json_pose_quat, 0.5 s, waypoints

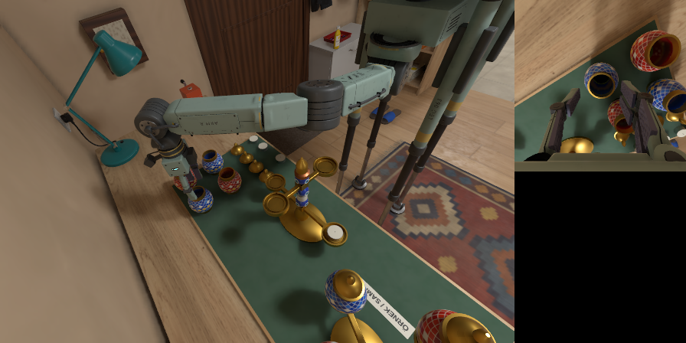R 857 -192 135, 0 1 -100, -55 -84 -1, 67. Base. Camera 926 312 664, -34 -57 -75, -76 63 -14
{"arm": {"position": [0.857, -0.192, 0.135], "rotation": [0.003, -0.958, 0.286, -0.001], "gripper": 0.067}, "base": [0.000, 0.000, 0.000]}

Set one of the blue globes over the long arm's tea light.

{"arm": {"position": [0.859, -0.196, 0.124], "rotation": [0.002, -0.960, 0.279, -0.001]}}
